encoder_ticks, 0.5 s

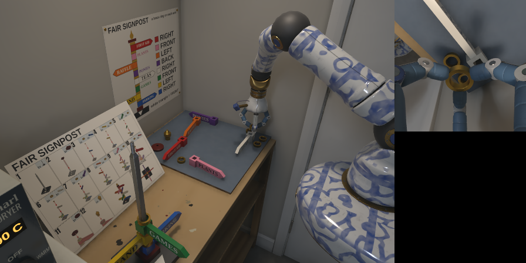R joints 11 59 -36 88 43 48 4, 489 -300 89, 0 0 -100, 38 -93 0, 27, tips 0 -23 132, 18 10 132, -18 10 132. Torso joints 570. Base. Camera 167 671 715, 44 -72 -54, -85 -52 1
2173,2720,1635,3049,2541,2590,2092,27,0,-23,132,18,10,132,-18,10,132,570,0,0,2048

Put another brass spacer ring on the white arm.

2173,2811,1564,2939,2619,2664,2428,12,0,-19,130,10,6,127,-10,6,127,571,0,0,2048
